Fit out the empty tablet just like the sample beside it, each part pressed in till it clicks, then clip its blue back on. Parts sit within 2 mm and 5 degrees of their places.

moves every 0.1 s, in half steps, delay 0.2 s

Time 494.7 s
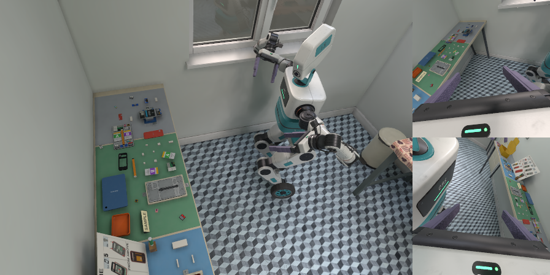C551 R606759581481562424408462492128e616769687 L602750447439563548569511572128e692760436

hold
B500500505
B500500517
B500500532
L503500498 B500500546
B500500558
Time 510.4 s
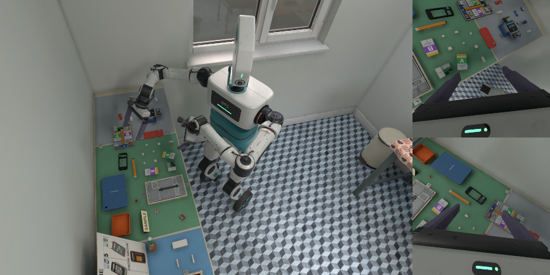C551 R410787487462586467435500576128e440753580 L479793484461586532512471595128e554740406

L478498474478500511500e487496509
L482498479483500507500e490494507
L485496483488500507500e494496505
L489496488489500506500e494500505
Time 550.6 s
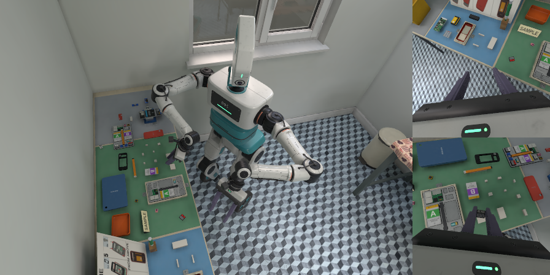C551 R465808451450586506511499599025e453731507 L529789368467587462425500566070e626736397

R556508394497470500500
R554518398497468500500
R544530415497472500500
R533542436497478500500
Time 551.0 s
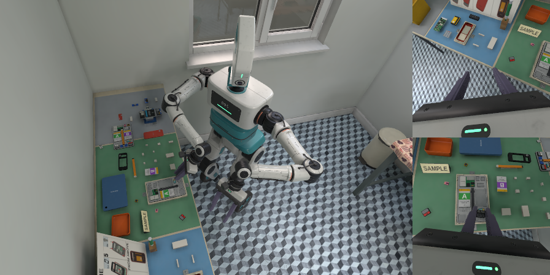C551 R478809427449586494488499599025e468733492 L529789368467587462425500566070e626736397

R517538463497486500500
R505524484500492500500
R499510496
hold
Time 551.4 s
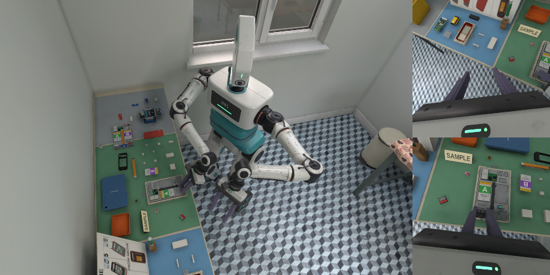C551 R484816415451586487474500597025e478739486 L529789368467587463425500566070e626736397

hold
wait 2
R494506499
R492510499
R490512497
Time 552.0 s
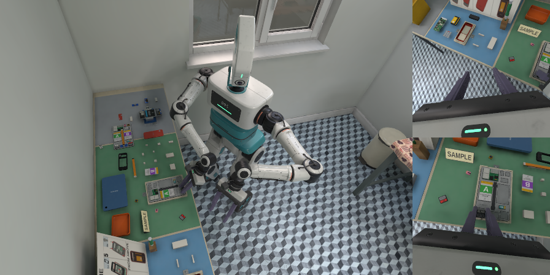C551 R484817415451586487473500596025e479740486 L529789368467587463425500566070e626736398

R492512496497502500500
R496510498
R500508500500500500500
R500506500
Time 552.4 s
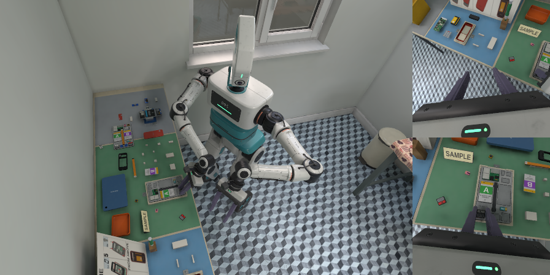C551 R482820414451586486474500596025e479741486 L529789368467587463425500566070e626736398

R500504500500500500510
R500502500500500500506
hold
hold
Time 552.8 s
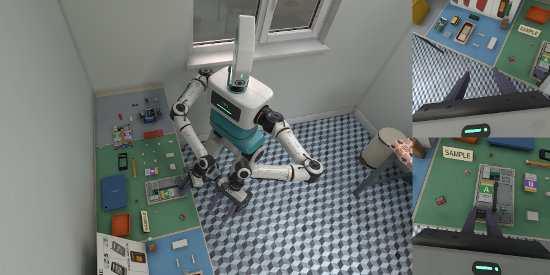C551 R482821414451586486474500597025e479742486 L529789368467587463425500566070e626736398

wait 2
R500492500
R500484500500500500469
R500486500
hold
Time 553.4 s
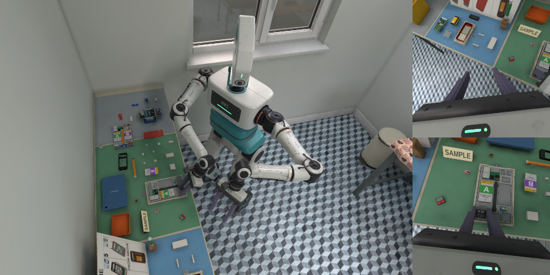C551 R482820414451586486474500596031e479742486 L529789368467587463425500566070e626736398

hold
R500502500
R499508498
R499514498
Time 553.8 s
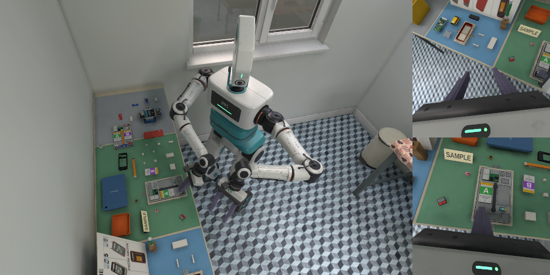C551 R482819414451586486474500596000e478741486 L529789368467587463425500566070e626736398

R500514500
R500514500
R500518500
R500524500
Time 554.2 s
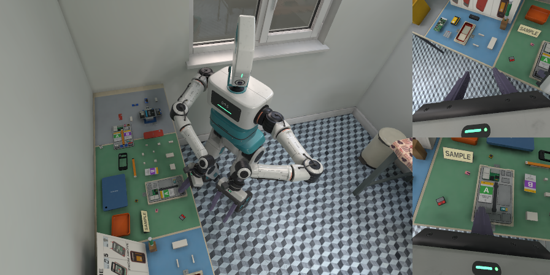C551 R482820414450586486474500597000e479742486 L529789368467587462425500566070e626736398

R500528500
R501530502
R500530500
hold
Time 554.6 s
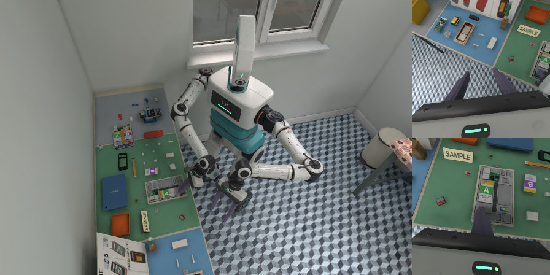C551 R482821414450585486474501597000e479743485 L529789368467587462425500566070e626736398

hold
R500512500
R500494500502498496540
R500478500500500497540
R498462504500502500540
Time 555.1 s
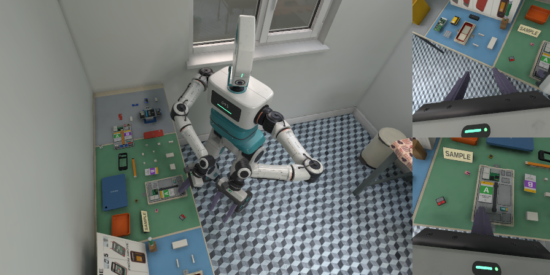C551 R482821414450586486474500596000e479742485 L529789368467587463425500566070e626736398

R491448519500506500540
R478442538500512500540
R463460564500520500520
R451484588502526499500
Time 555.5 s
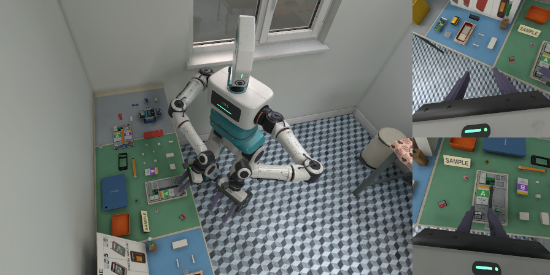C551 R481811417450586488477500597049e477738487 L529789368467587463425500566070e626736398

R444498603502530499500
R442502610502530499500
R441502613502530499500
R439500612502530499500
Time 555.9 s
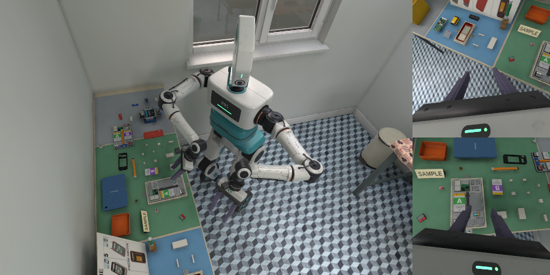C551 R470808437449586497496501600058e463733496 L529789368467587463425500566070e626736398

R439502612503530500500
R441502613503530500500
R441502613503530500500
R440502614502532499500
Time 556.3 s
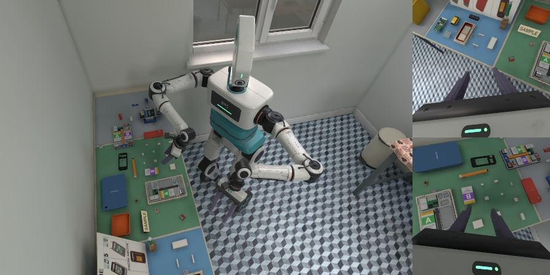C551 R456808461450586508518501598058e448732513 L529789368467587463425500566070e626736398

R439500612502530499500
R440500611501530502500
R442500610501530502500
R442500610502530499500
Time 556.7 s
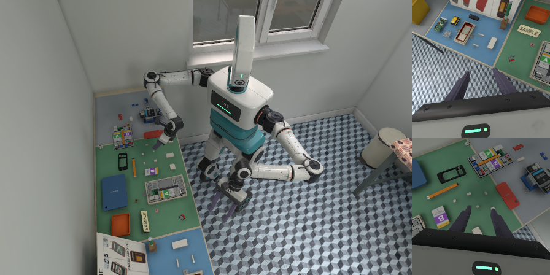C551 R443808486454587519540501592058e439732534 L529789368467587463425500566070e626736398

R443502612502530499500e497498607
R443502612503528500500
R442500610503528500500
R441500608500530500500
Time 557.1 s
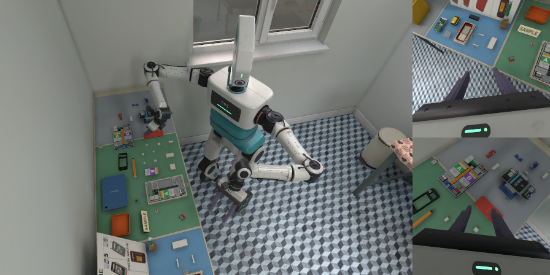C551 R430808511460587529560501580058e436733558 L529789368467587463425500566070e626736398

R441498608500530500500
R444498609501528502500
R444500609501528502500
R442500610501528502500
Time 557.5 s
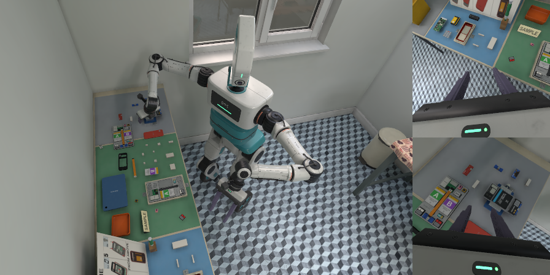C551 R417808535468587537576500565058e440735582 L529789368467587463425500566070e626736398

R441500608501528502500
R442502607500528500500
R444510606500528500500
R449522600501528502500
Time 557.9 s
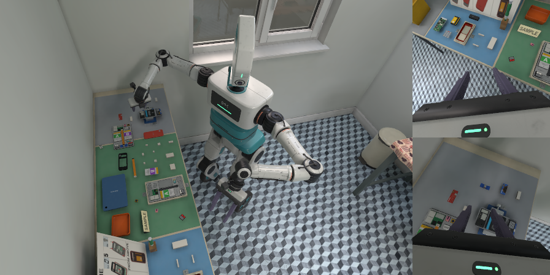C551 R404808560477587543588500547058e448738598 L529789368467587463425500566070e626736398

R459538580501524502500
R469548555501518502500
R481538529501510502500
R493524510501504502500
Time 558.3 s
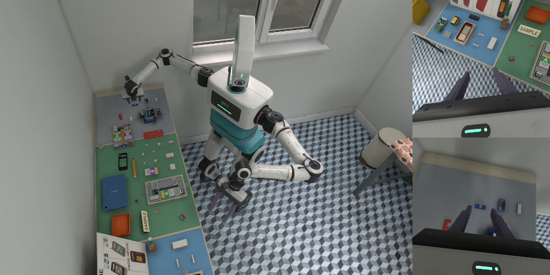C551 R394814580487587547596500528058e452740603 L529789368467587463425500566070e626736398

hold
R502502499500500500500
R500500497
hold
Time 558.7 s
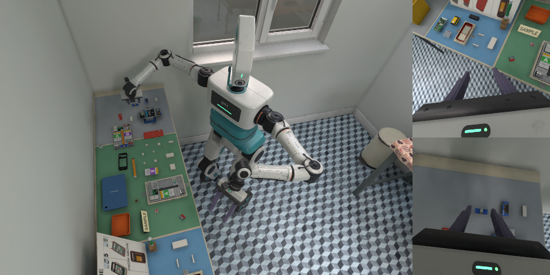C551 R392819583488587548597500525058e451740602 L529789368467587463425500566070e626736398

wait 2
R499508506492500499500
R498516511482500496500
R499520513481500494500
R498520511484500495500
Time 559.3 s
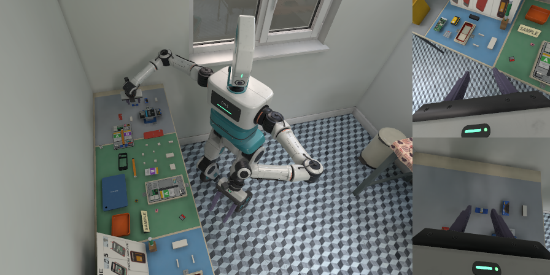C551 R392819583488588546597500525058e452740603 L529789368467587463425500566070e626736398

R499518506489500498500
R500516503
R501512502
R500506500
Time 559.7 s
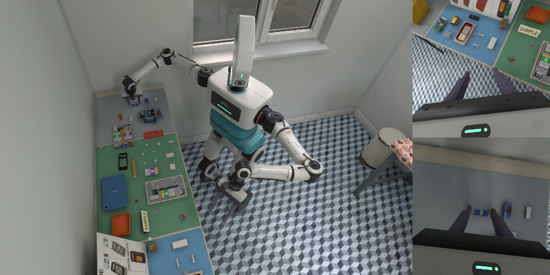C551 R392824585491593535597500525058e455741607 L529789368467587463425500566070e626736398

R500504500
hold
R500500500
R500500500499500498482
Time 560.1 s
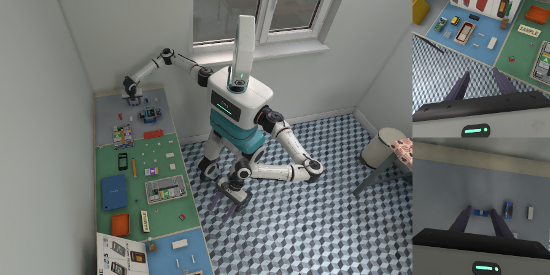C551 R392825585491593534597500525058e455741607 L529789368467587463425500566070e626736398

hold
hold
hold
hold
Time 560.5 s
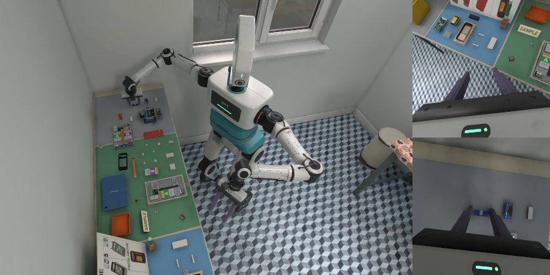C551 R392825585492594534597500525043e454741607 L529789368467587463425500566070e626736398

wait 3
R500482500
R500458497500496500500
R505432486500484500500
R511418472500470500500
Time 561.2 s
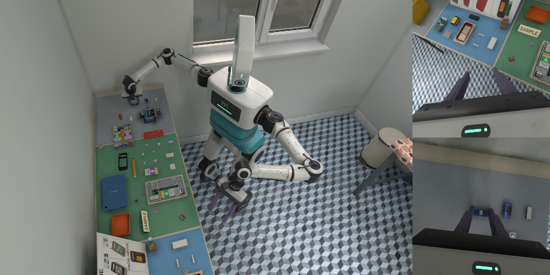C551 R392823585491594534597500525043e455741607 L529789368467587463425500566070e626736398

R522440452500454500500
R529472434500440500500
R535492422500434500500
R538500417500434500500
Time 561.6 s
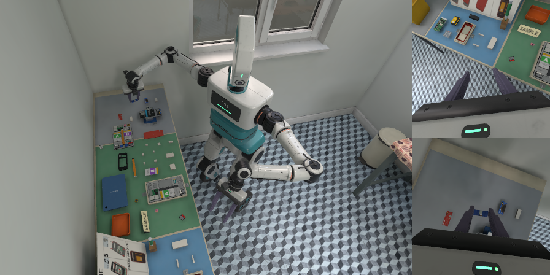C551 R395809577482594530586500551043e459740611 L529789368467587463425500566070e626736397

R539502414502434499500
R538500413500434500500
R540500413499434498500
R543502414499434498500
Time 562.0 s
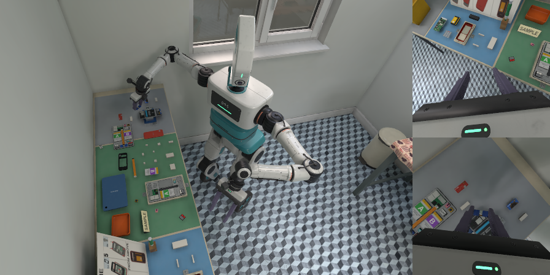C551 R404808558469593518549500587043e460740612 L529789368467587463425500566070e626736397

R542502412499434498500
R542500412499432498500
R543500414499432498500
R545500412499434498500
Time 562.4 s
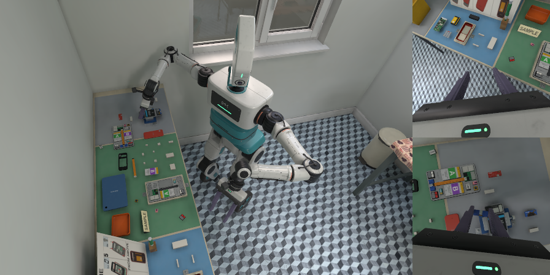C551 R413808539465594500500500600043e459740611 L529789368467587463425500566070e626736397

R545500412500434500500
R546500414498434501500
R546500414497434500500
R546500414499432498500
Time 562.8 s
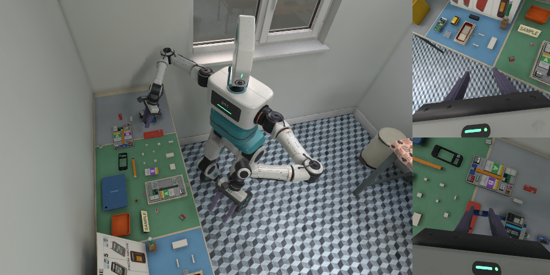C551 R423808519469594483450499587043e454740606 L529789368467587462425500566070e626736397

R547500416500432500500
R548500417500434500500
R548500417499434498500
R548498417499432498500
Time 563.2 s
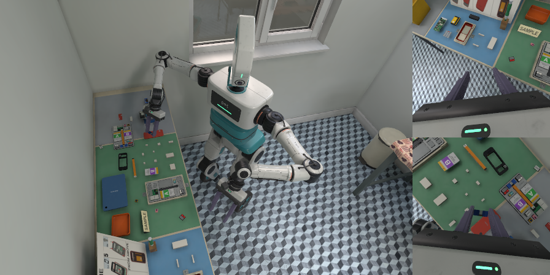C551 R434808500482594470414499550043e447740597 L529789368467587462425500566070e626736397

R548498420498432501500
R548500420498434501500
R548500420500434500500
R548500420500432500500
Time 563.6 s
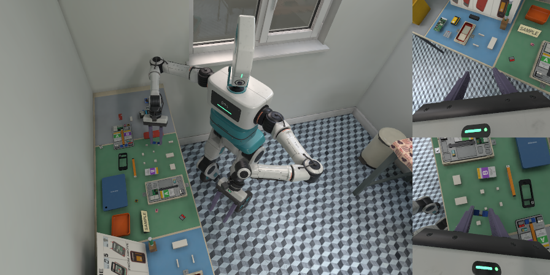C551 R445808482499594465400500501043e440741583 L529789368467587462425500566070e626736397

R549500422498432501500e485458402 Le498500501
R549500424497434500500e492456402
R543498424498434501500 Le500502500
R547502426500432500500
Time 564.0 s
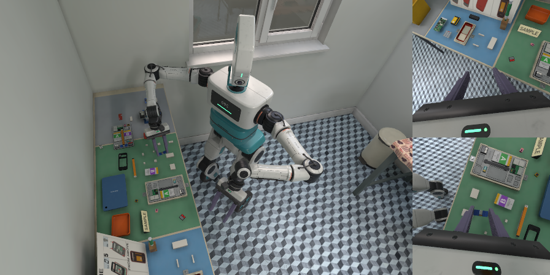C551 R455808464517594470413500451043e436738562 L529789368467587462425500566070e626736397

R546498424498432501500
R546500424498434501500
R544500425498434501500
R543502426498434501500
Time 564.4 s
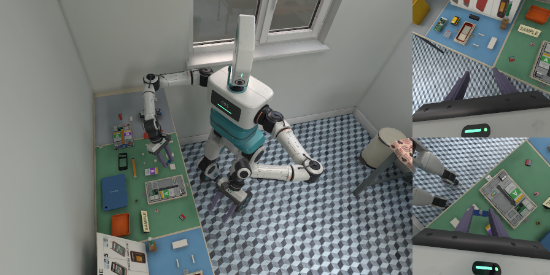C551 R466808448530594482449500414043e437738537 L529789368467587462425500566070e626737397

R541510428498434501500
R538520430498434501500
R530532443498444501500
R520540460498456501500
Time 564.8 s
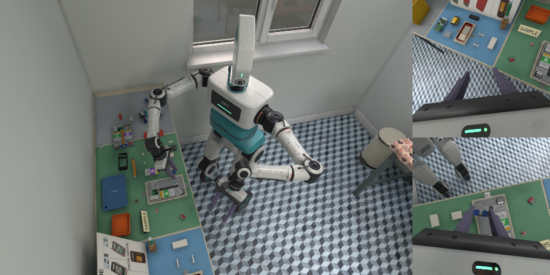C551 R476810431536593499497500400043e450741510 L529789368467587462425500566070e626737397

R509532478498474501500
R501518492498490501500
R496508498
hold
